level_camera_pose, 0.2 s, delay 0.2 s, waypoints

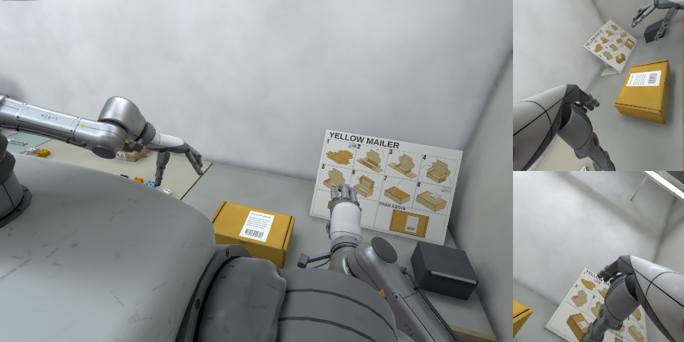R 226 466 607, 14 54 83, 13 -84 53, 104, tips 9 -10 133, 25 110 136, 6 113 136, -12 113 132. L -197 454 726, 7 100 5, -82 9 -56, 104, tips 9 10 133, 25 -111 135, 7 -113 136, -11 -114 131. Base. Camera 1437, 3 50 86, 100 -6 0
R557616402514554583513416553104t500500500i500500500m500500500r500500500 L451613432507600505418509444104t500500500i500500500m500500500r500500500 B500500500

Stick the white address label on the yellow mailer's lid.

R557617402514554583514416552104t500501501i500502499 L451614432507600505417509444104i500499500
